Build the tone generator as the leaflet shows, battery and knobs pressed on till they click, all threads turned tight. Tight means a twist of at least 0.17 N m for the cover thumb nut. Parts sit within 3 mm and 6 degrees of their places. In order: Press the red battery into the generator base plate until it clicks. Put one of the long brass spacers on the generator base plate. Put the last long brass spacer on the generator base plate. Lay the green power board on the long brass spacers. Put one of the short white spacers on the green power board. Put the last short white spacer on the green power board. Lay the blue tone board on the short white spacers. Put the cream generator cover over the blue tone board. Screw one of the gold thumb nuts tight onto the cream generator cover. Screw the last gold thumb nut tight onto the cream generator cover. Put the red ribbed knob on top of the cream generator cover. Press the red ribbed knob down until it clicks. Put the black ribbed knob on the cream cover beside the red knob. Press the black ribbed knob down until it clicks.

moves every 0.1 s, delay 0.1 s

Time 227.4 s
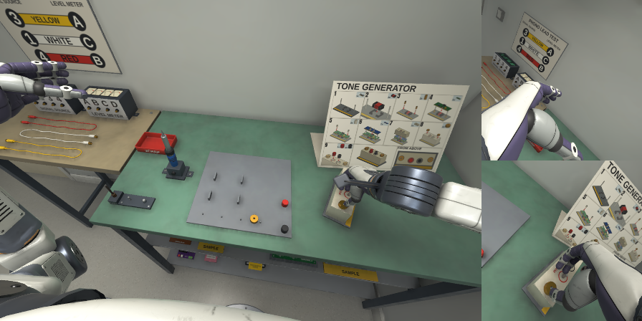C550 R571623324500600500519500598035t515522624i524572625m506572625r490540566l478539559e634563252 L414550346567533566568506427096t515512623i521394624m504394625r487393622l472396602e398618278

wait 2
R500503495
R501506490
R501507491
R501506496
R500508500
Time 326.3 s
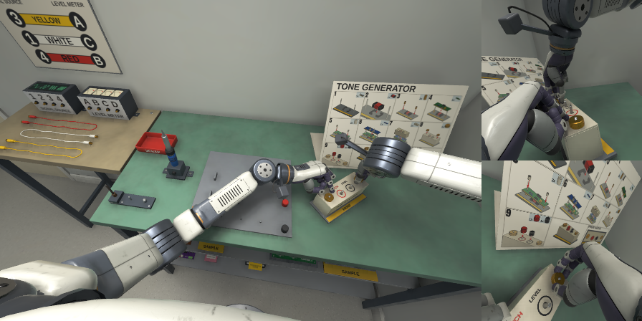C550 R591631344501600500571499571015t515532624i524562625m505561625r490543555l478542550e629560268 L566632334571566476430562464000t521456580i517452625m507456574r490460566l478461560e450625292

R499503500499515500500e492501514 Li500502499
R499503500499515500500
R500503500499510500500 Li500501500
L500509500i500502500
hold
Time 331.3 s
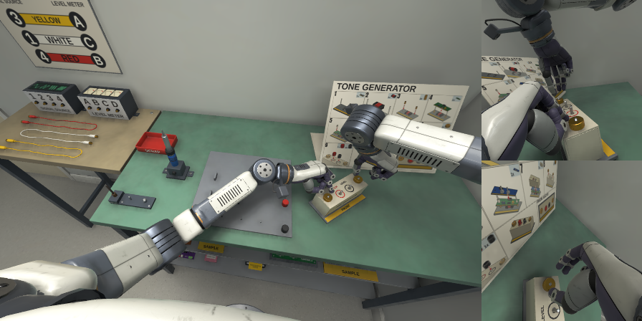C550 R592623343500600500600500494037t517521623i523574627m506571625r490540565l478539556e619561282 L566632334571566476430562464000t521456580i517452624m507456574r490460566l478461560e450625292

Rt499500500r500500501l501500502 L502509500i498492502
Ri500499499 Li498492501
Rt500501501i500499500l500500502
Rl500500501 Li498496500
Rt500502501i500499500
L502508500
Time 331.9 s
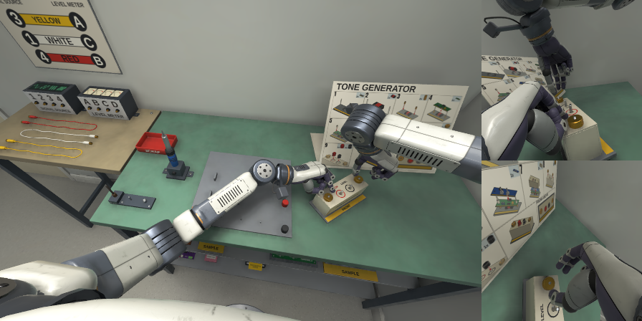C550 R592623343499600500600501494037t515520624i523573626m506572625r490540566l478539559e619561282 L566633334571566476430562464000t521456580i516447626m507456574r490460566l478461560e450625291

R501502502 Li499498500
R502502502 L501508500
R502502502 Li499499500
L501509500
Li499500499
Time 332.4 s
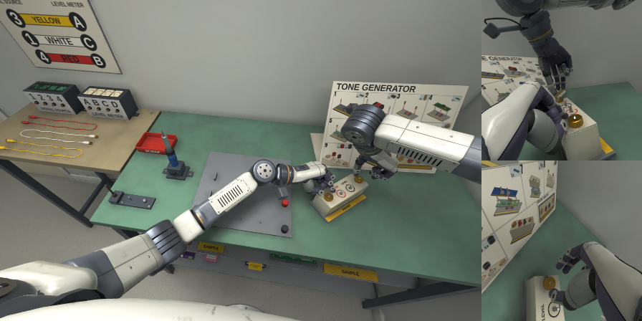C550 R593624343499600500600501494035t516522625i523572626m506572625r490540566l478539559e619561282 L566633334571566476430562464000t521456580i516447626m507456574r490460566l478461560e450625291

Li499501499
R500502502
R498505503
R497508505 Li500503499
R498508504
R499508502 Li500504499
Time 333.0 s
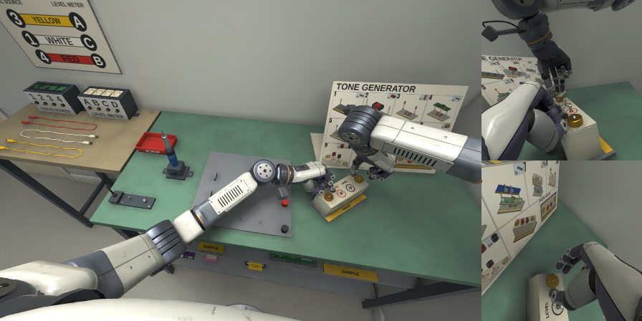C550 R592626345499600500600501494035t516522625i523572626m506572625r490540566l478539559e618562283 L566633334571566476430562464000t521456580i516446626m507456574r490460566l478461560e450625291

R500509501
R501511501 Li500505498
R501511501
R501509501
Li501508497
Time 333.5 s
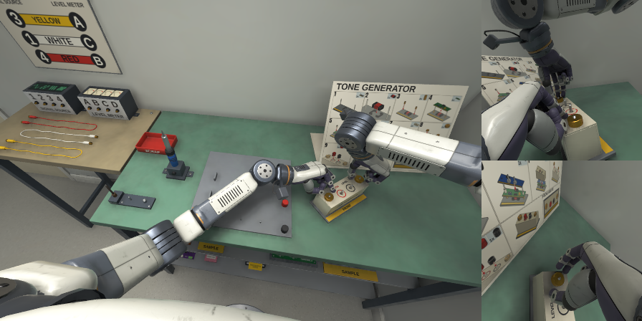C550 R591630345499600500600501494035t516522625i523572626m506572625r490540566l478539559e617564284 L566633334571566476430562464000t521456580i516447626m507456574r490460566l478461560e450625291

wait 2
R501500501t500502500i500498500 Li501507497
R501499501500498500500t500501500m500499500 Li501507497
R500499501500490500500 Li501507497
R500500501500480500500 Li501507497
R501501501500470500500e514491484
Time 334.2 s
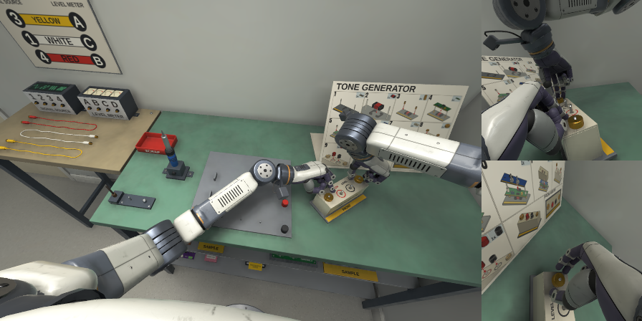C550 R591630345499600500600501500033t515523625i523570626m506571625r490540566l478539559e618564283 L566633334571566476430562464000t521456580i517449625m507456574r490460566l478461560e450625291

R501501501500464500500
R501501500500461500500 L499509500
R501500501500460500500
R501500501500459500500e518490470 Li501505498
R501501501500462500500
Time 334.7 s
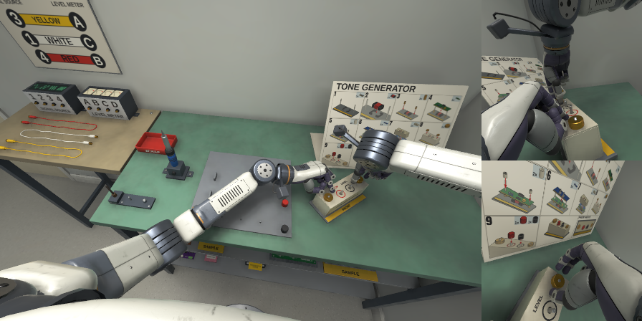C550 R591630345500600500581500559033t515523625i523570626m506571625r490540566l478539559e627560271 L566633334571566476430562464000t521456580i517450625m507456574r490460566l478461560e450625291

R500501500500476500500
Li500504498
R500501501500499501500 Li500504498
hold
Li500503498
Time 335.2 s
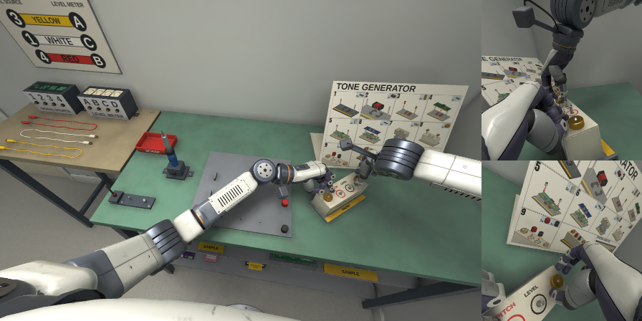C550 R591630345500600500554500584033t515523625i523570626m506571625r490540566l478539559e631558264 L566632334571566476430562464000t521456580i517451625m507456574r490460566l478461560e450625291

Rt500505500i500494500m500495500
R500502499
Rt500505500i500494500m500495500 Li500503499
Rt499505500i500494500m500495500 Li500502499
Rt499505500i500494500m500495500
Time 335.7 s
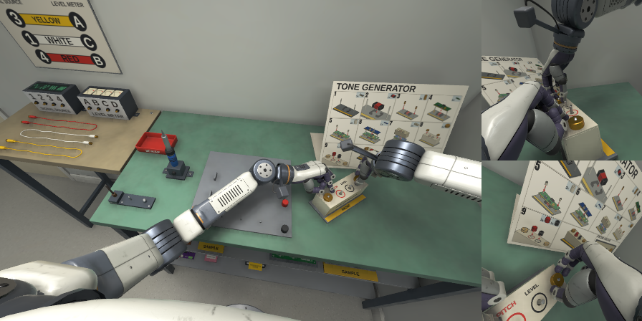C550 R591630344500600500555500584022t516527625i523564626m506565625r490540566l478539559e631558263 L566632334571566476430562464000t521456580i517450625m507456574r490460566l478461560e450625291

R501501501t500500499i500498499m500495500
Rt500503499i500497499m501500500 Li500502499
Rt501513497i499493498m500496498r500500499l501500499
Rt501522493i498488496m500493496r500500497l501500497 Li500501499
Rt502525492i498487496m499490496
R501502501r500500497l501500497
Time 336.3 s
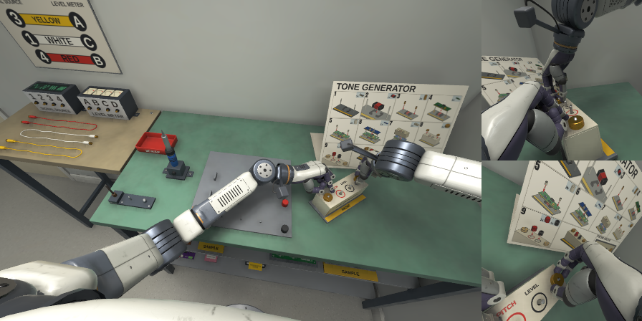C550 R591630344500600500555500584017t516530624i524561626m506562625r490540564l479539557e631558263 L566632334571566476430562464000t521456580i517450625m507456574r490460566l478461560e450625291

R501503501t502526491i498485495m500490496r500500497
R501504501500503500500l500500498
R501504501500508500500t501526490r500500497l500500498 Li499501499
R501504501500512500500l500501498
R501504501500514500500t502526490m499490495r500501497l500501498
R501503501499515500500 L501509500
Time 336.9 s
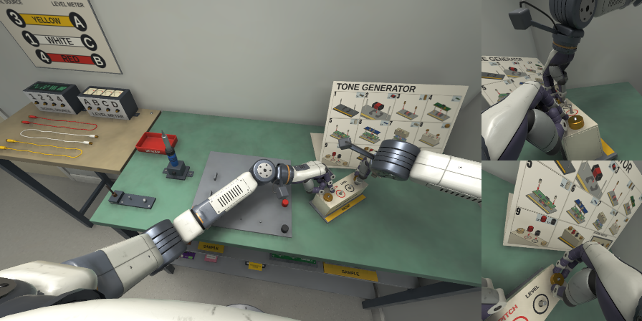C550 R591630344500600501563500578015t515530624i526560626m507562625r490540559l479540553e630559265 L566633334571566476430562464000t521456580i517450625m507456574r490460566l478461560e450625291

R501503501499515500500
R501503501499512500500t506525491i496486495r500501498l500501499
Li500501499
hold
Rt509525491m500488495r499502499l500501499
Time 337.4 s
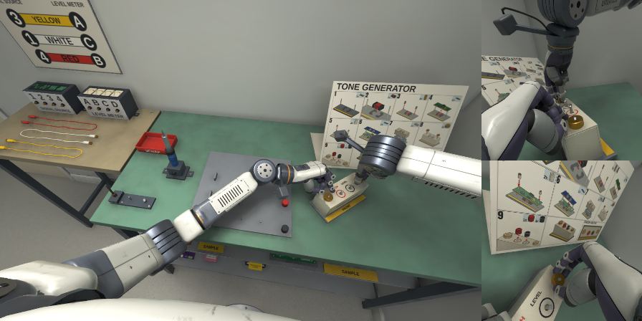C550 R591630344500600500578500563015t512531624i525559626m506562625r490541557l478541552e628560270 L566633334571566476430562464000t521456580i517449625m507456574r490460566l478461560e450625291

hold
R501503501500501500500t510529489i496485494m499487494
R501503501500506500500t510531487i496484493m499486493
R501503501499512500500t510532486i496483493m499485493e494499511
R501503502499515501500t511532486
R500503502500514500500i495484493
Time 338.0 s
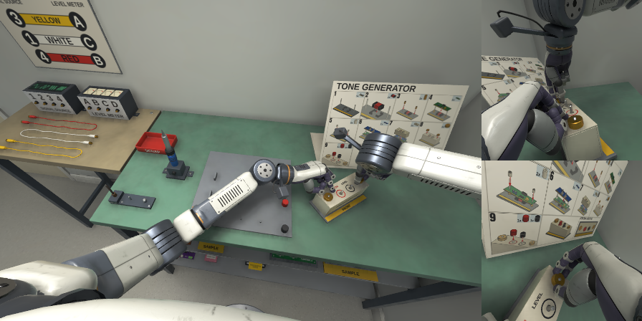C550 R591630344500600500584500555014t511531624i526559625m506562625r489543556l478542551e627560272 L566632334571566476430562464000t521456580i517449625m507456574r490460566l478461560e450625291

R500503501500509500500t513532486
hold
R501503501t516532486
hold
hold
R501502501500504500500t517532486 Li500502499
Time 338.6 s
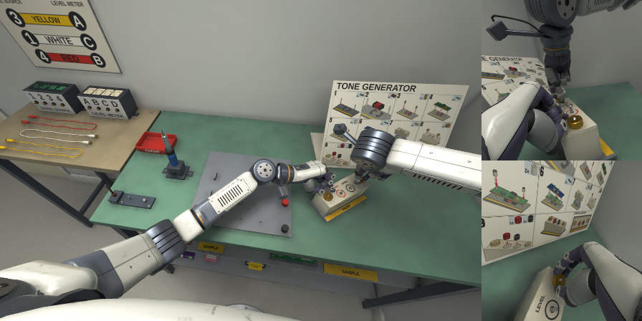C550 R591630344500600500589500546014t510531624i524558625m506562625r489543556l478542551e625560275 L566632334571566476430562464000t521456580i517449625m507456574r490460566l478461560e450625291

R501502501500507500500
R500501501499508501500
R500501502499507501500t518533485 Li500502499
Li500502499
Li500502499
